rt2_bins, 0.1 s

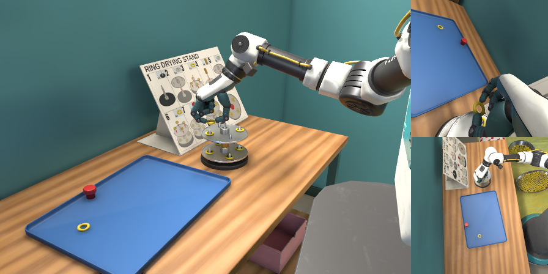R 489 -497 137, 0 1 -100, 89 46 0, 12, tips 17 28 107, 18 65 108, 7 44 65, -10 42 57, -22 41 52. Base. Camera 137 380 502, 36 -85 -39, -92 -39 0

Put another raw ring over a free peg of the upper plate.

0 130 112 125 128 128 117 255 128 128 128 128 128 128 128 128 128 128 128 128 128 128 128 128 128 128
